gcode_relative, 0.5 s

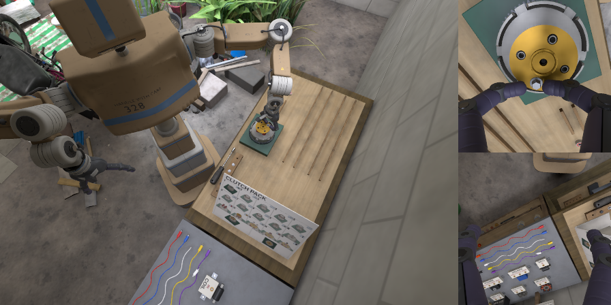R 340 -227 1274, 0 0 -100, 0 100 0, 126, tips 0 -74 146, 0 74 147. L 299 454 956, 0 0 -100, -100 -10 0, 17, tips 0 17 130, 0 -17 131. Base. Camera 715 34 1961, -35 16 -92, 49 87 -4

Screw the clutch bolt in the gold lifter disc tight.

T2 G91 G1 X-0.3 Y0.2 Z-0.3 A0.0 B0.1 C0.6 S6.3
T2 M100 (thumb) 0.0 -5.7 0.9
T2 M100 (index) 0.0 4.7 0.1
